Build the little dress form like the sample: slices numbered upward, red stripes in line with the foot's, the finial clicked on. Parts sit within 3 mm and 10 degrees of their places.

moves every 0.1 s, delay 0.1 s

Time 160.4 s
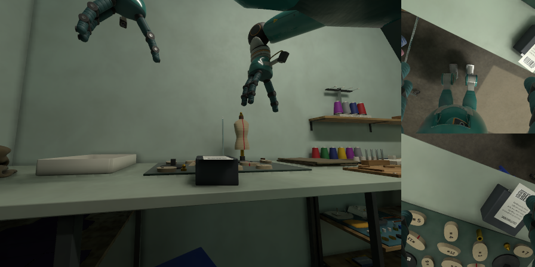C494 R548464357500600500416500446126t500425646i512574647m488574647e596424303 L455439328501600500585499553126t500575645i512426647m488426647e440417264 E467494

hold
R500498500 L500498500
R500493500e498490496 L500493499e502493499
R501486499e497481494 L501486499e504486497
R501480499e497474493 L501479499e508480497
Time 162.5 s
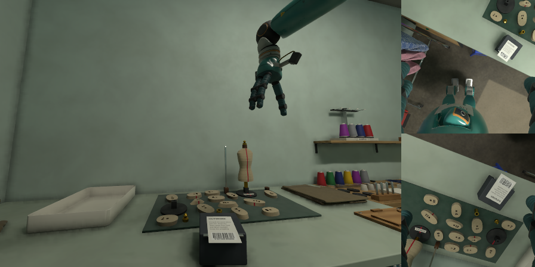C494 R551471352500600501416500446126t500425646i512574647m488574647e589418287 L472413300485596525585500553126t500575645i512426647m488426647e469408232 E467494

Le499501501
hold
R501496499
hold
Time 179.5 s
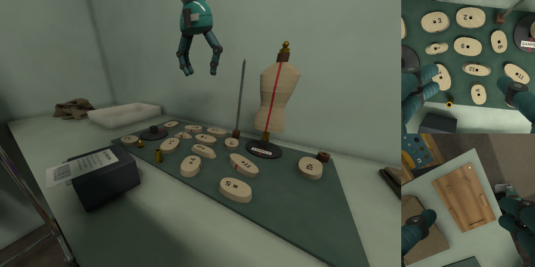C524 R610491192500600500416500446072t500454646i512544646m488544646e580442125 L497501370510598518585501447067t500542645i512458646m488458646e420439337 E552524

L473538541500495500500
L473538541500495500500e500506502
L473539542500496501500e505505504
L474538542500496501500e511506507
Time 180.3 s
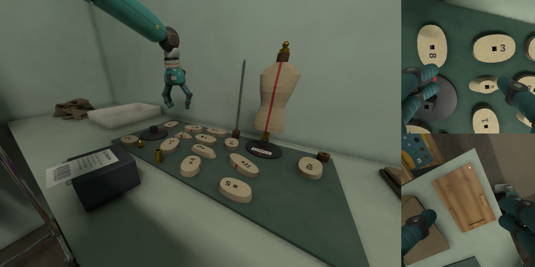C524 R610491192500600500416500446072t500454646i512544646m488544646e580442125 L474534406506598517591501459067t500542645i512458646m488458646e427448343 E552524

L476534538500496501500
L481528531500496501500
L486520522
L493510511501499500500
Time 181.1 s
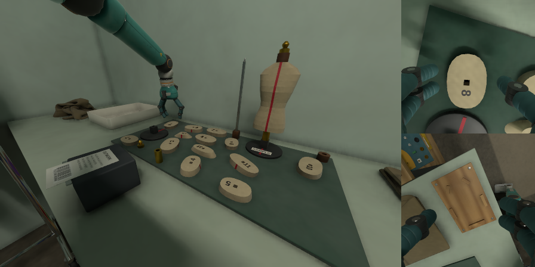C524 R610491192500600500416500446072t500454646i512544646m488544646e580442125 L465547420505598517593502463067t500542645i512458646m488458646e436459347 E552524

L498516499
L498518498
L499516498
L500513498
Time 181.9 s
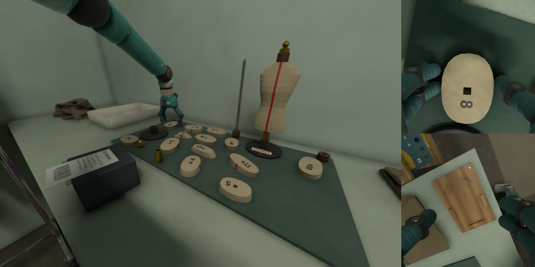C524 R610491192500600500416500446072t500454646i512544646m488544646e580442125 L464557419505598517593502464059t500538645i512462647m488462647e438464348 E552524

Lt500495500i500505500m500505500
Lt500495500i500505500m500505500
Lt500501500i500505500m500499500
Lt500498500i500502500m500502500
Lt500491499i500506499m500507499
Lt500484497i500509498m500512498
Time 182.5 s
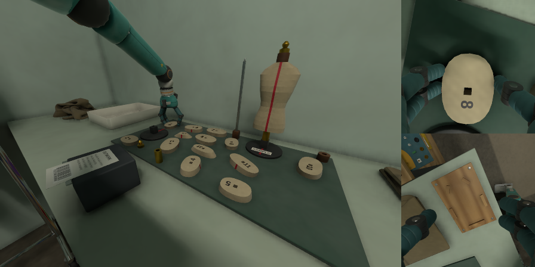C524 R610491192500600500416500446072t500454646i512544646m488544646e580442125 L465557419505598517593502464053t500535645i512466647m488464647e438464348 E552524

L500497499t500483496i500511498m500513498
L502484496500501500500t500483496i500512498m500513498
L507472489500503500500m500514498
L519477474500507500500e486471493
L530490459500510500500
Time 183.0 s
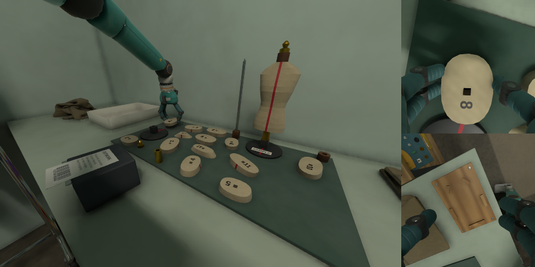C524 R610491192500600500416500446072t500454646i512544646m488544646e580442125 L467549416505598517592502460051t500534645i512467646m488465647e433456346 E552524

L536497451500512500500
L537498450499513500500
L537499450499513500500
L537500450499513499500
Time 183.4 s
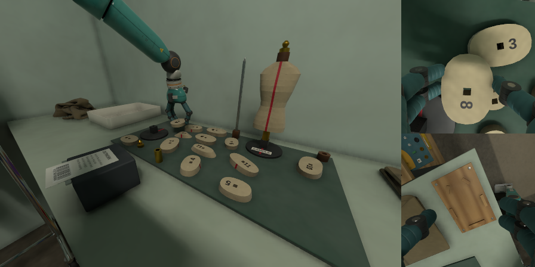C524 R610491192500600500416500446072t500454646i512544646m488544646e580442125 L482548395508598516583502444051t500534645i512467646m488465647e430449344 E552524

L537499450499513499500
L537499451499513500500
L537499451500513500500
L537499450500513500500
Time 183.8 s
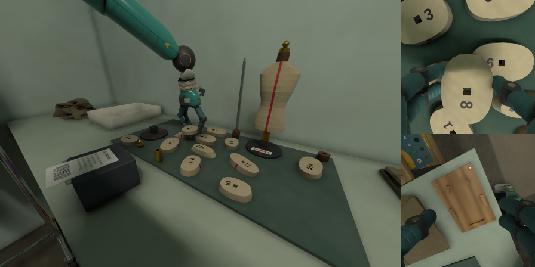C524 R610491192500600500416500446072t500454646i512544646m488544646e580442125 L498547374511598514571502430051t500534645i512467646m488465647e433448345 E552524

L537499450499512500500
L537500450499512500500
L536499451500513500500e534497502
L536499451500513500500e537497501
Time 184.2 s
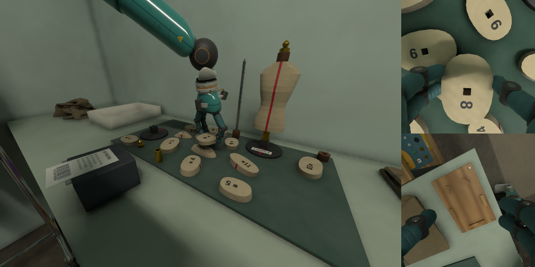C524 R610491192500600500416500446072t500454646i512544646m488544646e580442125 L513547352513598512557502418051t500534645i512467646m488465647e445447346 E552524

L537499451499513500500e541497499
L536501451499513500500e543500498
L537499452500512499500e543501495
L536501451500512500500e547503492
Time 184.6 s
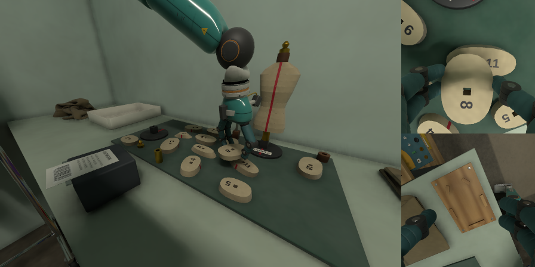C524 R610491192500600500416500446072t500454646i512544646m488544646e580442125 L529547330515598509540502408051t500534645i512467646m488465647e464447345 E552524

L537502451500511500500e549503488
L535505454499510500500e547506486
L529505463499507499500e538506486
L519506473500504500500
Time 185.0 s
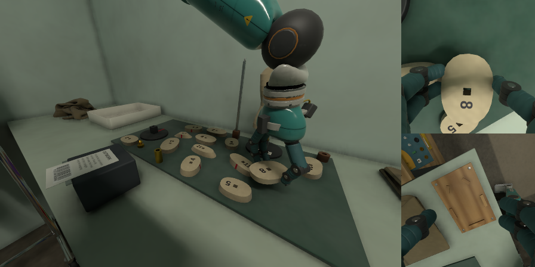C524 R610491192500600500416500446072t500454646i512544646m488544646e580442125 L544548310516598506525502403051t500534645i512467646m488465647e483449339 E552524

L510503486500502499500
hold
hold
hold
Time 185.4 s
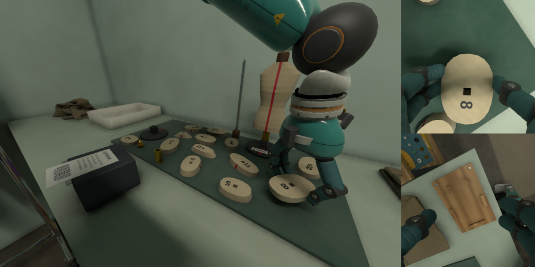C524 R610491192500600500416500446072t500454646i512544646m488544646e580442125 L548549305517598505522502403051t500534645i512467646m488465647e487450337 E552524

L500500500
hold
L500505500501500501500
L500514500501501502500
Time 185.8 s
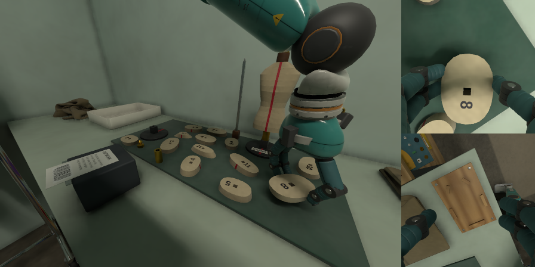C524 R610491192500600500416500446072t500454646i512544646m488544646e580442125 L548550305517598506522502403051t500534645i512467646m488465647e487450337 E552524

L501518500501501502500
L501516500501500502500
L500510500t500492499i500506499m500507499
Lt500501500i500501500m500501500
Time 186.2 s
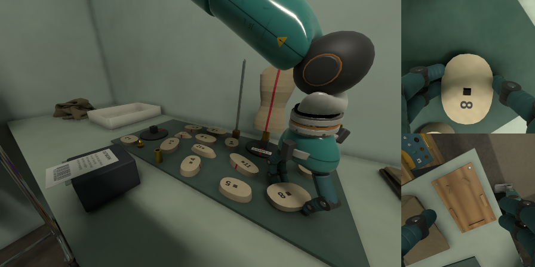C524 R610491192500600500416500446072t500454646i512544646m488544646e580442125 L548557305514599507522504403052t500534645i512467646m488465647e490455336 E552524

L500501500t500502500i500498500m500498500
Lt500502500i500497500m500497500
Lt500503500i500496500m500496500
Lt500508500i500492500m500492500
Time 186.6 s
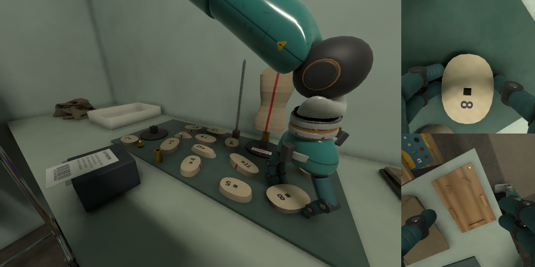C524 R610491192500600500416500446072t500454646i512544646m488544646e580442125 L548557305514599507522504403057t500537645i512464646m488462647e491455336 E552524

Li500492500m500494500
Li500494500m500496500
hold
hold
hold
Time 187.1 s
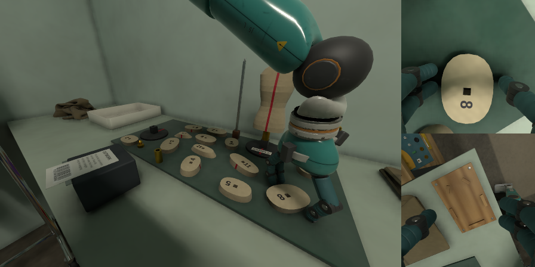C524 R610491192500600500416500446072t500454646i512544646m488544646e580442125 L548557305514599507522504403071t500545645i512457647m488457647e491455336 E552524

hold
L499482501
L496465504500498501500t500496500i500504500m500504500
L484461514499489504500t500488500i500512500m500512500
L471469525496480509500t500488500i500512500e470478508
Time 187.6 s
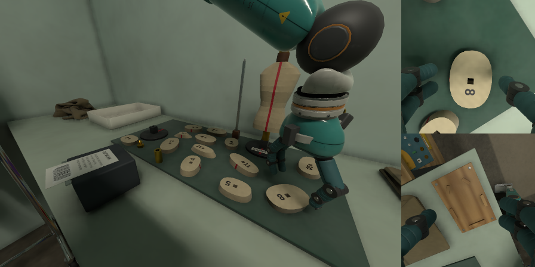C524 R610491192500600500416500446072t500454646i512544646m488544646e580442125 L545546307511599507528504404064t500541645i512460647m488460647e485448338 E552524

L467475531494475511500t500488500i500512500m500512500e468483508
L469481530494474511500t500496500i500503500m500503500
L475487526493474511500t500498500i500503500m500503500
L481491522492473510500t500496499i500503499m500504499
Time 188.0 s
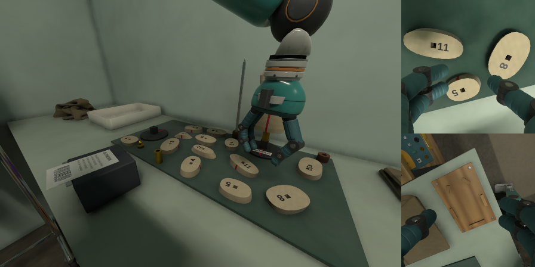C524 R610491192500600500416500446072t500454646i512544646m488544646e580442125 L531538320494600499561503421045t500531646i512469647m488469647e472444341 E552524

L487494518491473509500t500490497i500508498m500508498
L491497515490474508500t500497500i500502500m500502500
L495499513490474507500t500493499i500506499m500506499
L497500512489473506500t500504502i500498501m500498501
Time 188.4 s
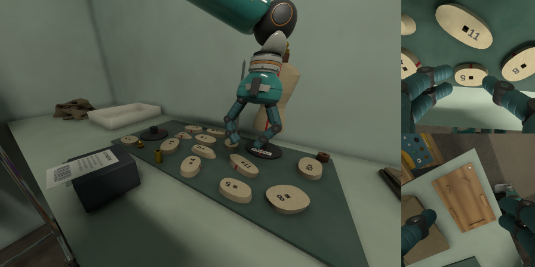C524 R610491192500600500416500446072t500454646i512544646m488544646e580442125 L527535326486597480587502451034t500525644i512474646m488474646e468447343 E552524

L497501511489473505500i500498501
L497501511488474503500t500505501e489507504
L497500511488474502500
L496501511488473501500m500499500
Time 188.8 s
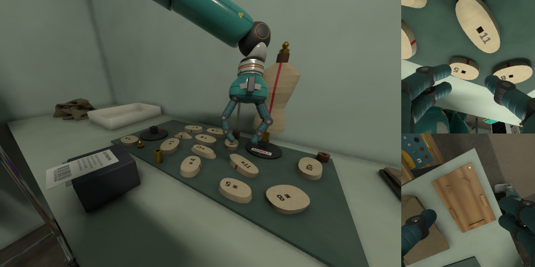C524 R610491192500600500416500446072t500454646i512544646m488544646e580442125 L526535330493591459599502488039t500529646i512473647m488473647e463450345 E552524

L496501511488474499500
L496501511488474498500
L495501510488473497500
L495501510488473496500
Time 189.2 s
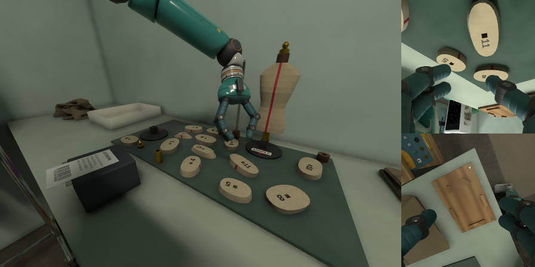C524 R610491192500600500416500446072t500454646i512544646m488544646e580442125 L525536335514582444596502527040t500529645i512472647m488472647e452454347 E552524

L495501510488474495500
L495501509489474494500
L495501508490474492500
L496501509491474491500
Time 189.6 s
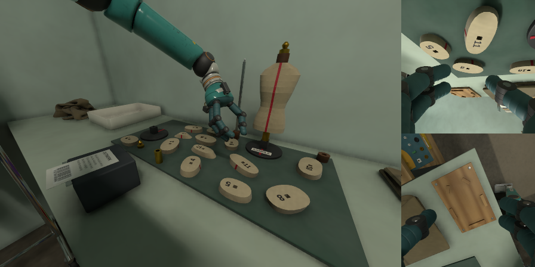C524 R610491192500600500416500446072t500454646i512544646m488544646e580442125 L523536339544569443579501562040t500529645i512472647m488472647e438457347 E552524

L495501509492474491500
L496501508492473490500
L496501507493473489500
L496501507495474489500
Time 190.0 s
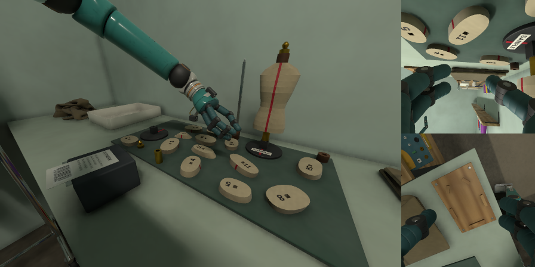C524 R610491192500600500416500446072t500454646i512544646m488544646e580442125 L522536343573555459549501587040t500529645i512472647m488472647e424459344 E552524

L496501507496477489500e477502492
L497501506497480490500
L498500506498481491500
L499500506499482492500
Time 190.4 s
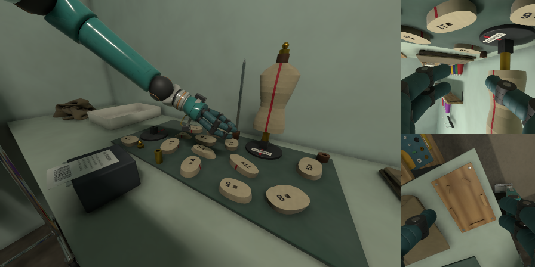C524 R610491192500600500416500446072t500454646i512544646m488544646e580442125 L521536346589541482519501598040t500529645i512472647m488472647e415462341 E552524

L499499507500484492500
L500499507500484492500
L502497510500483491500
L503496513501481491500
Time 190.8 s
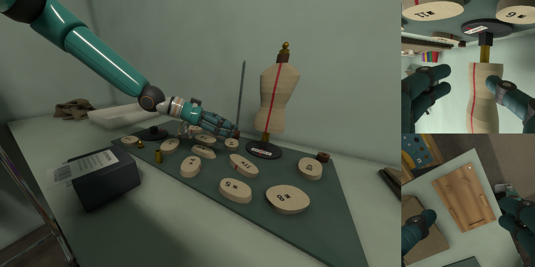C524 R610491192500600500416500446072t500454646i512544646m488544646e580442125 L522535350595530504495501600040t500529645i512472647m488472647e411466340 E552524

L504495517502480491500
L507493523503477490500
L511490529505474489500
L513488535506473489500
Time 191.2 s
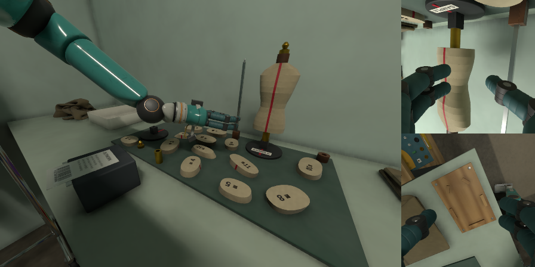C524 R610491192500600500416500446072t500454646i512544646m488544646e580442125 L525531360592515537463500593040t500529645i512472647m488472647e414474341 E552524

L514486536506475490500
L512488530505479492500
L509491521504485495500
L505495510503492497500
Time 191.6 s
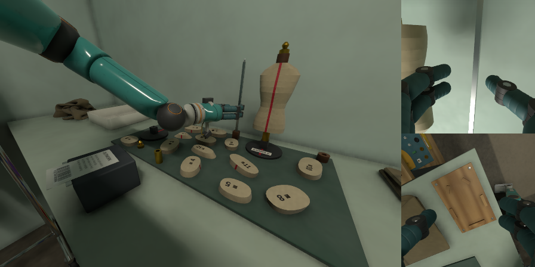C524 R610491192500600500416500446072t500454646i512544646m488544646e580442125 L529526373577502563437500577040t500529645i512472647m488472647e421484343 E552524

hold
L500501500500500500500
hold
L500500500
L501500501500499500500
